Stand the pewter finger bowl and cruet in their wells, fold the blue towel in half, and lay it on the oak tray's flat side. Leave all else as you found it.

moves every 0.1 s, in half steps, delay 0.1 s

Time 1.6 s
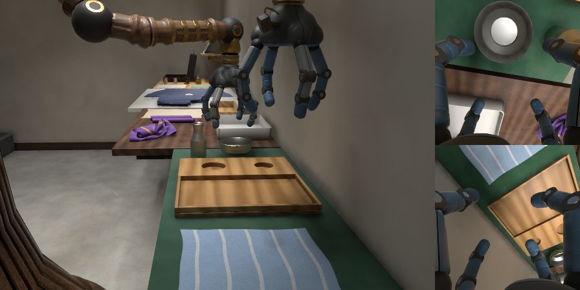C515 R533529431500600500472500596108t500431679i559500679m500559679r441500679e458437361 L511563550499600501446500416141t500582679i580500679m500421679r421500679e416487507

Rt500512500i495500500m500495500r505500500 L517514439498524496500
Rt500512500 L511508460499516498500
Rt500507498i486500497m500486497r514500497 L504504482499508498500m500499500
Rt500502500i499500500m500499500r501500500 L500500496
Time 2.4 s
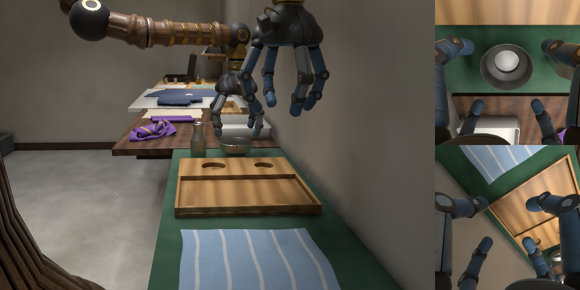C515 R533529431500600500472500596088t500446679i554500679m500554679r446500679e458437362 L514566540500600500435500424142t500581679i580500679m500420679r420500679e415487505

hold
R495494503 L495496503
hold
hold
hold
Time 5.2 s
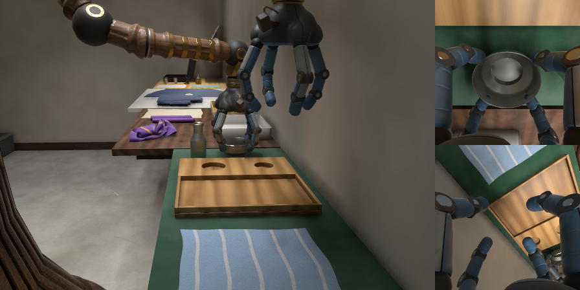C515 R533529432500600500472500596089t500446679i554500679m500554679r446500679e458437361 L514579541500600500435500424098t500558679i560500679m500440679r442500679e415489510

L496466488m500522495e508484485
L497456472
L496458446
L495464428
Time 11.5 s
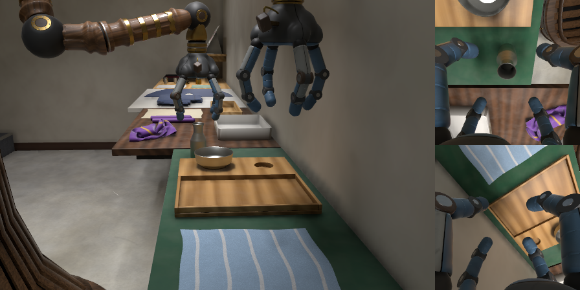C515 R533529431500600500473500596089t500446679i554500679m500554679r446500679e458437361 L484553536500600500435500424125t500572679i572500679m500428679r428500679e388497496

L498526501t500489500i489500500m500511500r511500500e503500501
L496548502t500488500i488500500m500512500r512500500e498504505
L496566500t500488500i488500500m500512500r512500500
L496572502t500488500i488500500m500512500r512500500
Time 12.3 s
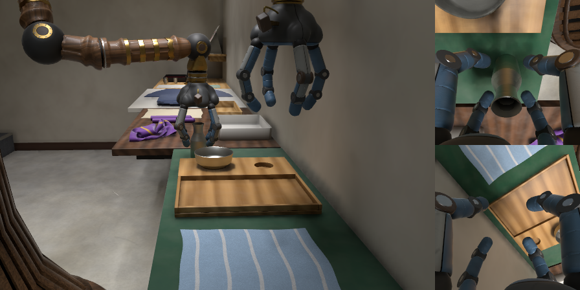C515 R533529431500600500472500596089t500446679i554500679m500554679r446500679e458437361 L484576536500600500435500424070t500544679i546500679m500454679r454500679e385502501

Lt500488500i488500500m500512500r513500499
L498498501t500488500i488500500m500512500r513500499
Lt500489500i487500500m500512500r513500500
Lt500501500i499500500m500506500r505500500
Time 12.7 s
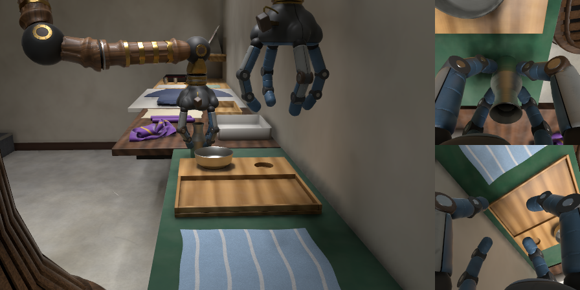C515 R532529431500600500472500596089t500446679i554500679m500554679r446500679e458437361 L484577535500600500435500424046t500531680i534500680m500466680r468500680e385502501

Lt500496498i494500497m500506497r504500498
Lt500490495i486500493m500513493r511500493
Lt500484493i478500490m500520490r518499490
Lt500484492i477500489m500521489r520499489
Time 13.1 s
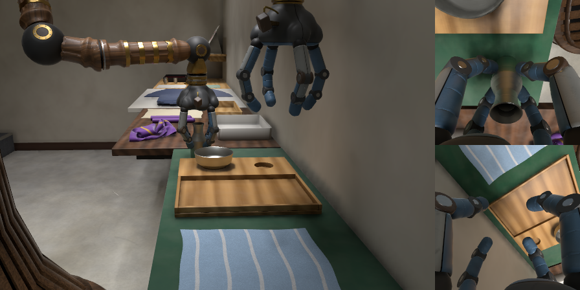C515 R533529431500600500472500596089t500446679i554500679m500554679r446500679e458437361 L484577536500600500435500424044t500531679i534500679m500467679r469500678e385502501

Lr519500491
Lt500485493m500521490r519500491
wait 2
L498488501
L500478500
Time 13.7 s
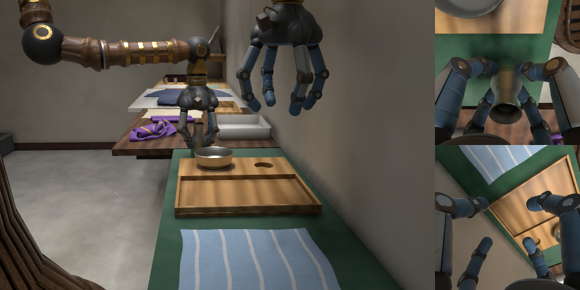C515 R533529431500600500472500596089t500446679i554500679m500554679r446500679e458437361 L484577536500600500435500424044t500530679i533500679m500467679r470500678e385502501

L510466497
L526458493
L551460484e560462486
L573468475e578452488
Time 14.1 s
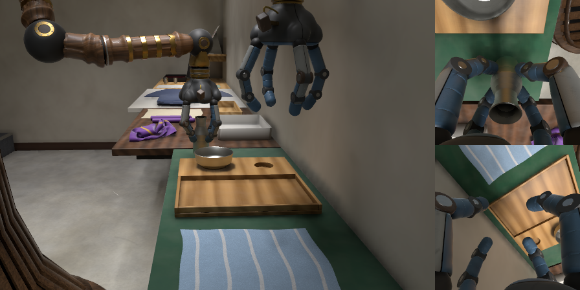C515 R532529431500600500472500596089t500446679i554500679m500554679r446500679e458437361 L489569534500600500435500424044t500530679i533500679m500467679r470500678e392497498

L586474470e587448497
L591476467
L588476457i478502489
L580476446
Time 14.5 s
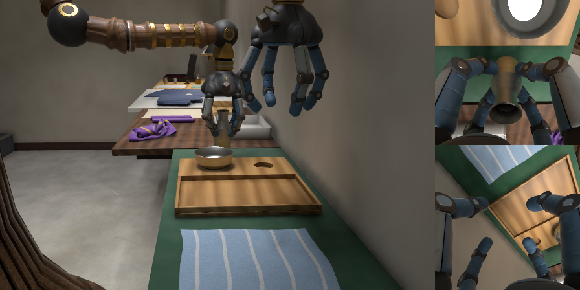C515 R533529431500600500472500596089t500446679i554500679m500554679r446500679e458437361 L509564527499600500435500424044t500530679i533500679m500467679r470500678e411486499

L572476435
L567478426
L558480426
L550480432
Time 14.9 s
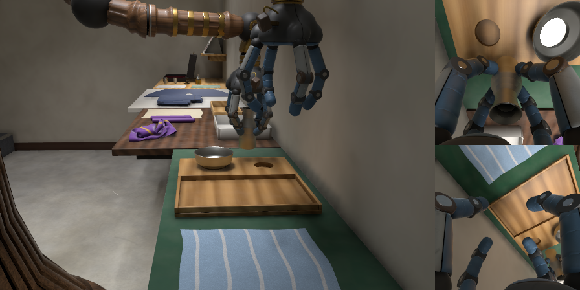C515 R533529431500600500472500596089t500446679i554500679m500554679r446500679e458437361 L526560512499600501435500424044t500530679i533500679m500467679r470500678e424474501

L535484452
L520490469
L506494486
hold
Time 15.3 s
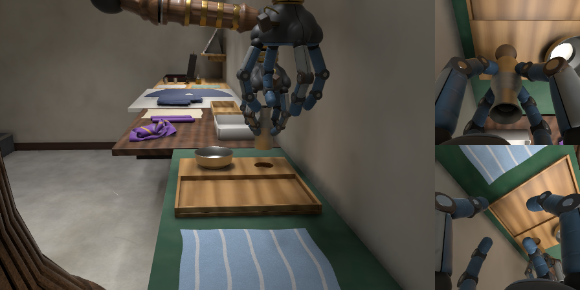C515 R533529431500600500472500596089t500446679i554500679m500554679r446500679e458437361 L533558503500600501435500424044t500530679i533500679m500467679r470500678e430468503

hold
hold
hold
hold
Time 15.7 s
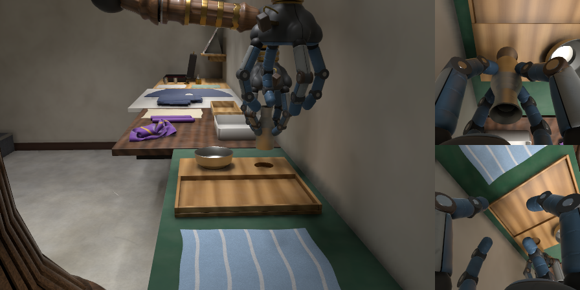C515 R533529431500600500472500596089t500446679i554500679m500554679r446500679e458437361 L533558502500600500435500424044t500530679i533500679m500467679r470500678e429469503

L496508500
L496522500
L496536500
L496544502
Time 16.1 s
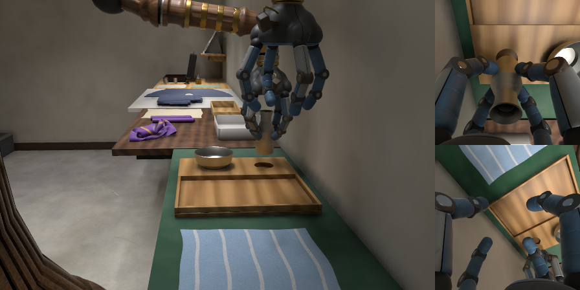C515 R532529431500600500472500596089t500446679i554500679m500554679r446500679e458437361 L533563502500600501435500424044t500530679i533500679m500467679r470500678e430469505

L495542503
L495534503
L496526500
L496518500
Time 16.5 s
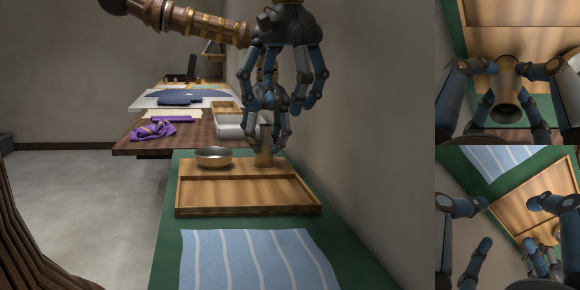C515 R533529431500600500472500596089t500446679i554500679m500554679r446500679e458437361 L533572502500600501435500424044t500530679i533500679m500467679r470500678e433470510

L495510503
L495506503
hold
hold
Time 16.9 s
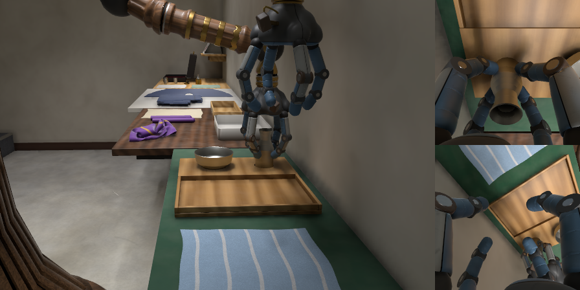C515 R532529431500600500472500596089t500446679i554500679m500554679r446500679e458437361 L533574502500600500435500424044t500530679i533500679m500467679r470500678e434470512

hold
Lt500493497i489501496m500511496r510499496
Lt500499500i499500500m500501500r501500500
Lt500501500i501500500m500499500r499500500
Lt500501500i501500500m500498500r499500500
Lt500502499i502500499m500498499r498500499
Lt500503500i502500500m500498500r498500500
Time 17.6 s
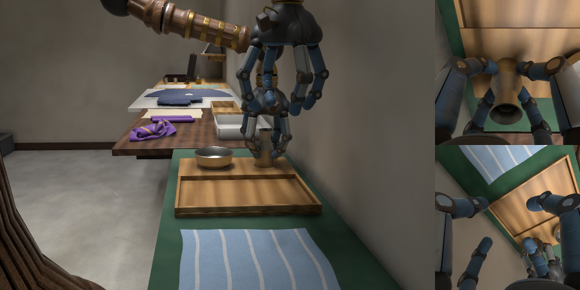C515 R532529431500600500472500596089t500446679i554500679m500554679r446500679e458437361 L533574502500600500435500424048t500532679i535500679m500465679r467500679e434470512

Lt500510500i509500500m500492500r491500500
Lt500514500i513500500m500487500r486500500
Lt500517500i516500500m500484500r482500500
Lt500517500i517500500m500482500r482500501
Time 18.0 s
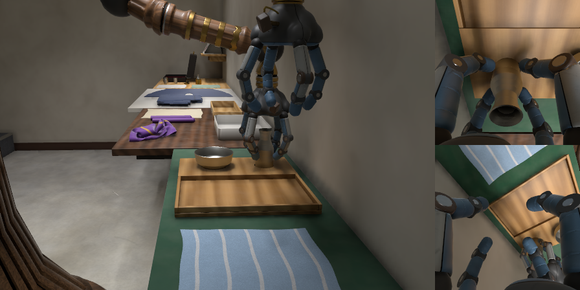C515 R533529431500600500472500596089t500446679i554500679m500554679r446500679e458437361 L533574502500600500435500424069t500544679i545500679m500456679r457500678e433470512

Lt500514500i514500500m500486500r485500501
Lt500508500i508500500
Lr495500500
hold
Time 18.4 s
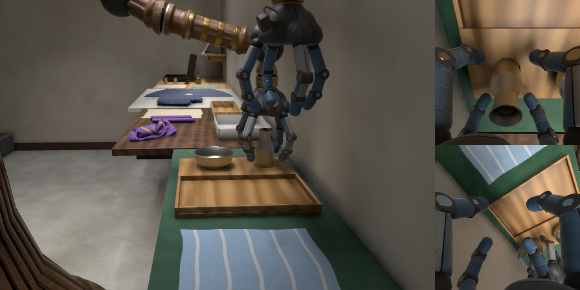C515 R533529431500600500472500596089t500446679i554500679m500554679r446500679e458437361 L533574502500600500435500424101t500560679i560500679m500440679r441500679e434470512

L495492503
L494482501e510488497
L496466500e504486486
L496444500e497488477
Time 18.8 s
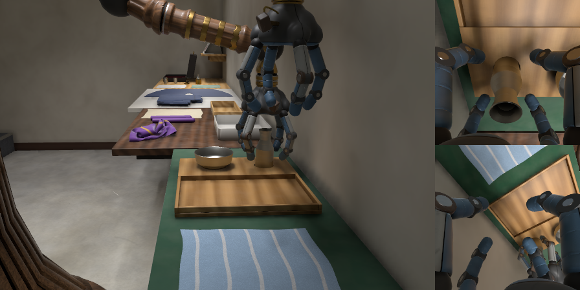C515 R533529431500600500472500596089t500446679i554500679m500554679r446500679e458437361 L533572502500600500435500424102t500560679i560500679m500439679r439500679e432470508

L494428501e494486472
L491420496
L484428486500498500500
L471448470501496497500
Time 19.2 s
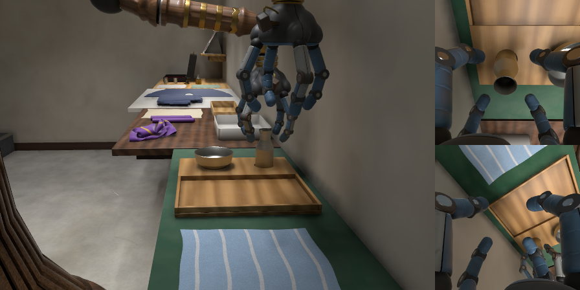C515 R532529431500600500472500596089t500446679i554500679m500554679r446500679e458437361 L532556501501600500435500424102t500560679i560500679m500439679r439500679e427469499

L454472452503494494500
L437492434503492494500
R497498504 L427506423502490492500e422526447
R497500506499498498500 L426510421503490489500e417526451
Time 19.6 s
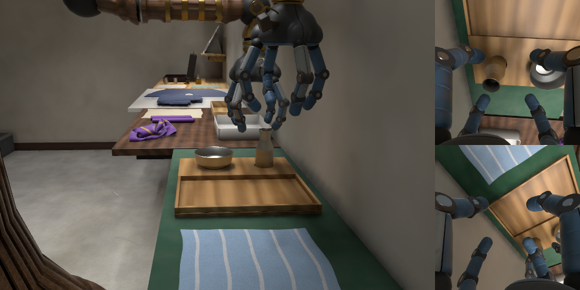C515 R533529431500600500472500596089t500446679i554500679m500554679r446500679e458437361 L522552489506600501439504421102t500560679i560500679m500439679r439500679e410475486

R500508516501492497500 L427512423503492489500e418526462
R503516530500484496500 L427512423502492490500e421524467
R506526545501478493500 L431512426502492490500
R509534554501472493500 L436510432502492492500
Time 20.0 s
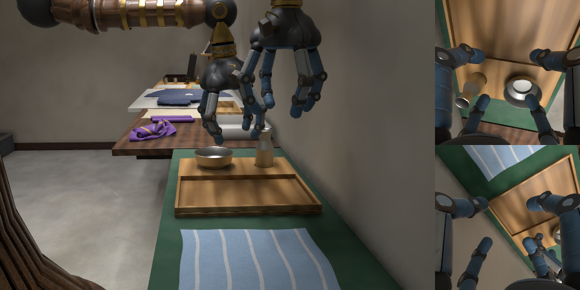C515 R533532436502600500464500593089t500446679i554500679m500554679r446500679e460439365 L506554471515599503446511417102t500560679i560500679m500439679r439500679e389482478

R509538559500468491500 L449506448502494495500
R508538562501468488500e522518533 L465504464500496496500
R509540563501468488500 L479502482
R509540563499466489500
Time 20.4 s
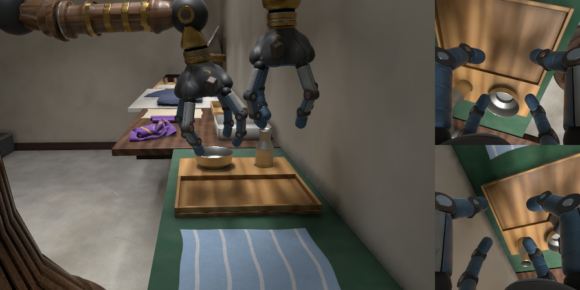C515 R536541449508600502443503582089t500446679i554500679m500554679r446500679e466443373 L497556461519598505450514414102t500561679i560500679m500439679r439500679e380484476

R508540562499466489500 L497498499500500500500
R510538561499468489500
R509536559499470489500
R506534554499472489500
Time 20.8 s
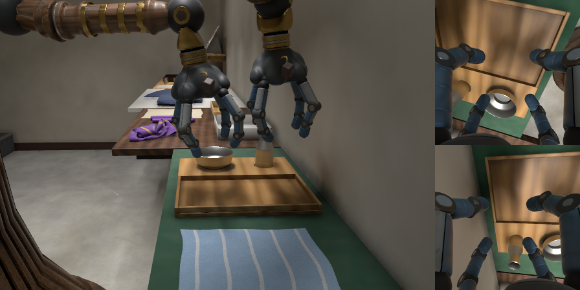C515 R539550463514599504424509564089t500446679i554500679m500554679r446500679e471448382 L497556460519598505450514414102t500561679i560500679m500439679r439500679e380484476

R504526541497478490500 L496498502
R502516529499486494500e512504523
R500508516500492496500
R498500505
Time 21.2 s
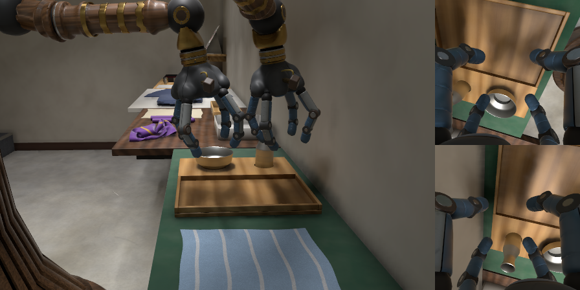C515 R541556471519598505416514552089t500446679i554500679m500554679r446500679e473449387 L497556460519598505450514414102t500561679i560500679m500439679r439500679e380484476

hold
hold
R496498502
B500498499
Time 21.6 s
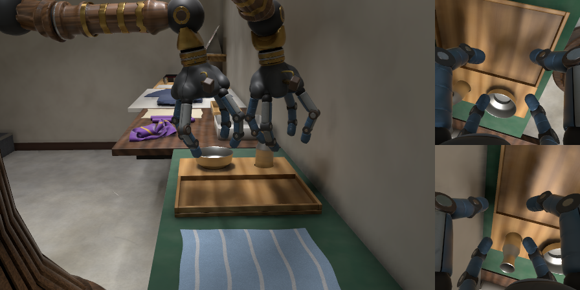C515 R541556471520598505415514551089t500446679i554500679m500554679r446500679e473449387 L497556460519598505450514414102t500561679i560500679m500439679r439500679e380484476

B502491494
B503481488
B504472483
B505465478
